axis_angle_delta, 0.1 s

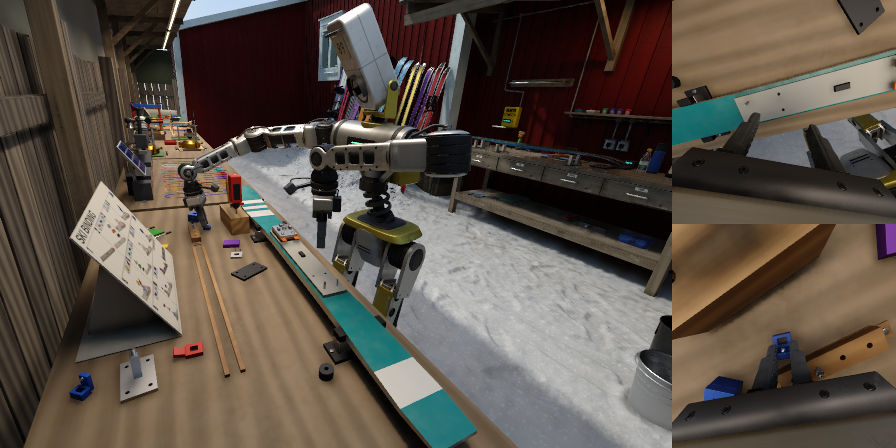R 421 -521 30, -18 10 -98, 50 87 0, 17. L 351 113 176, 1 0 -100, -68 -74 0, 65. Base. Camera 862 703 515, -64 -68 -36, -74 67 6

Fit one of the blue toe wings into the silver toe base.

right position: 0.5 2.3 1.3; gripper: 0.0
left position: 0.0 0.0 0.0
base: 0.0 0.0 0.0
